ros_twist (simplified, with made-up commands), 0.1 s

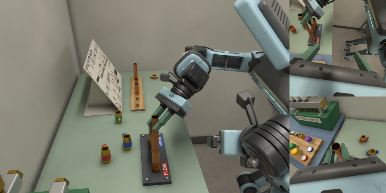R 607 105 225, 66 47 -59, 57 -82 -1, 21. L 418 288 309, -8 -74 -67, -99 10 0, 110. Base. Camera 620 707 698, 2 -86 -52, -100 0 -3

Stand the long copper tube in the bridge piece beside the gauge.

right_twist: {linear: {x: 0.001, y: 0.000, z: -0.020}, angular: {x: 0.00, y: 0.00, z: 0.00}}
right_gripper: {position: 0.000}
left_twist: {linear: {x: 0.000, y: 0.000, z: 0.000}, angular: {x: 0.00, y: 0.00, z: 0.00}}
left_gripper: {position: 0.110}
cmd_vel: {linear: {x: 0.000, y: 0.000}, angular: {z: 0.00}}
